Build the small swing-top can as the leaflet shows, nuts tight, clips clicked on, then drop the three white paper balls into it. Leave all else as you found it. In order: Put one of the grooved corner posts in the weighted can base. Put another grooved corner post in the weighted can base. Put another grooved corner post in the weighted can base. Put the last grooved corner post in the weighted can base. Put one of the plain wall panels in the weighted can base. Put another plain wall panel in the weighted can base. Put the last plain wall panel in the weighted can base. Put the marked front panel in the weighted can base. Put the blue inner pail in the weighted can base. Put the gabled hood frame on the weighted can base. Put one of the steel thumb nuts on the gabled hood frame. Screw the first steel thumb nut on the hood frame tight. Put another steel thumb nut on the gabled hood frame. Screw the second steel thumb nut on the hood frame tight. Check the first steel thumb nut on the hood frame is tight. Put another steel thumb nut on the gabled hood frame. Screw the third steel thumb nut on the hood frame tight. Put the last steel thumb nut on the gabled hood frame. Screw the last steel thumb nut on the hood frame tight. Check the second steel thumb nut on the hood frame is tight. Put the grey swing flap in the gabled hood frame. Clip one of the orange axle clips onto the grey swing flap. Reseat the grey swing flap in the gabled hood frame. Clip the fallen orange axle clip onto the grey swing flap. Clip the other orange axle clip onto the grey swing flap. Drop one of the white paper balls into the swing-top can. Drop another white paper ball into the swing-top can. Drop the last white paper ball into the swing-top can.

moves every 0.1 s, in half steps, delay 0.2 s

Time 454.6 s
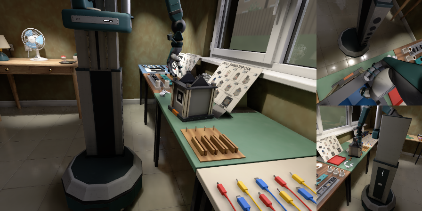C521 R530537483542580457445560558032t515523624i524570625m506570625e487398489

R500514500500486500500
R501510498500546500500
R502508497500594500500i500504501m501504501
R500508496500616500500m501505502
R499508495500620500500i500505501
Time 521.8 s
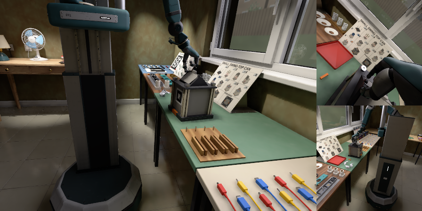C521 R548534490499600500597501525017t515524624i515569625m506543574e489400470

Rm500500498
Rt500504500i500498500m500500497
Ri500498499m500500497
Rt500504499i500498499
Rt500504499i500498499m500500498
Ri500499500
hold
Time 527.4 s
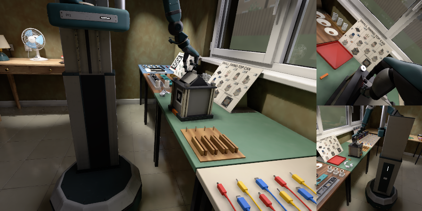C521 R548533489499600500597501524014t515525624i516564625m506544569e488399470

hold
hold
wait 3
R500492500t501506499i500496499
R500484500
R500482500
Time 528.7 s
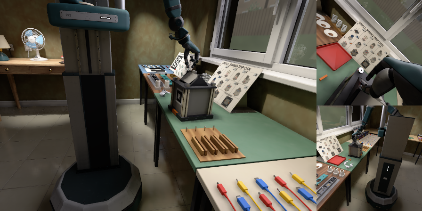C521 R548528490499600500597501524004t516533623i516561624m506543569e486395469

Rm500500502
Rt500499500i500501500
hold
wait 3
R500502507505506499500t500489500i500511500
R500506516512512500500
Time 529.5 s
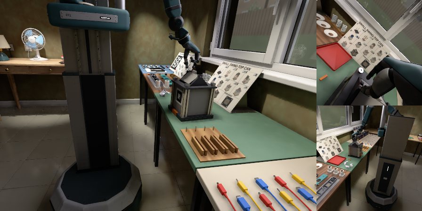C521 R548528490499600500597501524011t515528624i515566625m507543574e486395469

R501510526518518501500
R503512532522524501500
R502520533524526502500
R500528532522522501500
R500530521516514500500
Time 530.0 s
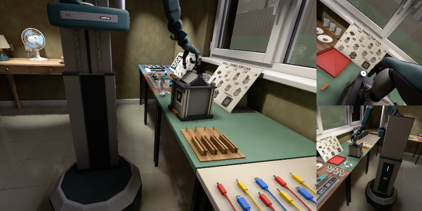C521 R549530495499599513599499511027t515518624i515576625m507543574e487398472

R499528509507508500500
R499518502
hold
hold
hold
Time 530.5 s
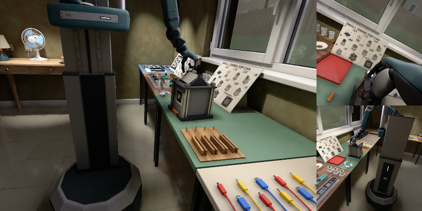C521 R549537500501597525600500499027t515517624i515576625m507543574e490404475

B496500500
B483500500
B468500500
B460500500
B461500500
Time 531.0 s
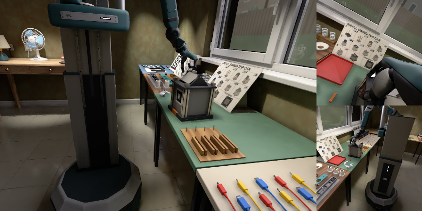C521 R548537504501597525600500499027t515517624i515576625m507543574e489404477

B470500499
hold
hold
hold
hold
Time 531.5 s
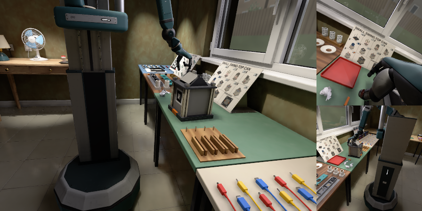C521 R544537519501597524600499499027t515517624i515576625m507543574e485404493

hold
hold
hold
hold
hold
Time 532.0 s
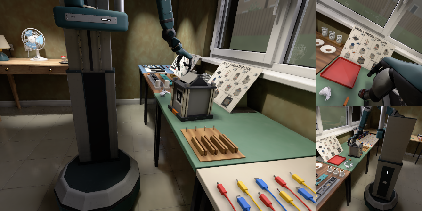C521 R544537518501597524600499499027t515517624i515576625m507543574e485404493

hold
hold
hold
R500522500498498499500
R499550502497496501500
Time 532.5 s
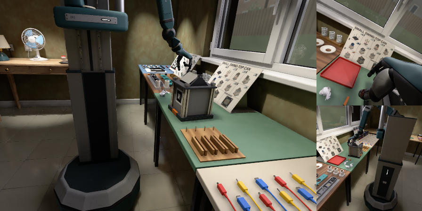C521 R545537518501597524600499499027t515517624i515576625m507543574e485404493

R501574503496494500500
R502590501494492499500
R500598500494492499500
R499598502494492499500
R499600502494492499500
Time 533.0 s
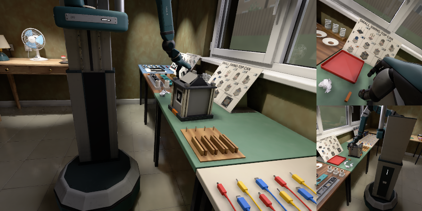C521 R545554519500598520600499504027t515517624i515576625m507543574e490417495

R502594501496492500500
R500570500496496500500
R498542499498498499500
R499518497
hold
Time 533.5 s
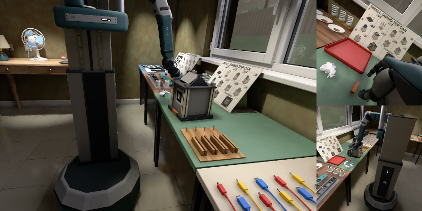C521 R545577519498599516599500510027t515517624i515576625m507543574e494441496

R500500500
R500500500
hold
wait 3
R499526513502500501500
R499550525503500502500
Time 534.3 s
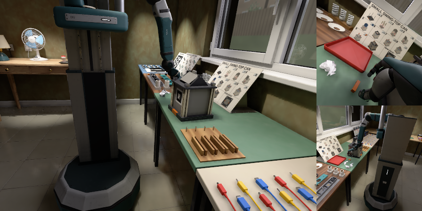C521 R545579519499599516599500511027t515517624i515576625m507543574e494443496

R499552518
R500540504
R498524499501500498500
hold
hold
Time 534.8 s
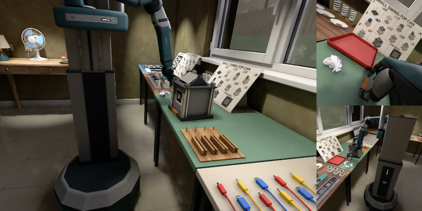C521 R545589522498599517599501511027t515517624i515576625m507543574e492454498

Rt500506500i500494500
Ri500489500
hold
Rt500504500i500494500
Ri500497499
Rt501509499i501492498m500500498
